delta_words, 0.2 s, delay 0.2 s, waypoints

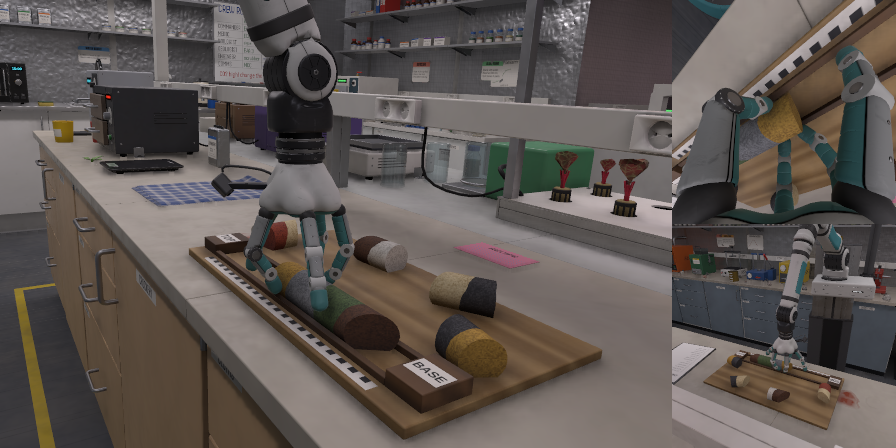R -34 238 642, 3 100 -1, 85 -2 52, 42, tips 0 -35 146, 89 -29 145, 14 21 146, -15 22 145, -111 -36 130. Camera 275, 1 25 97, 100 -4 0

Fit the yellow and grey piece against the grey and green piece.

R up 5 tipaway 0 open 3t500499500i500500500m502501500r499500500l500500500
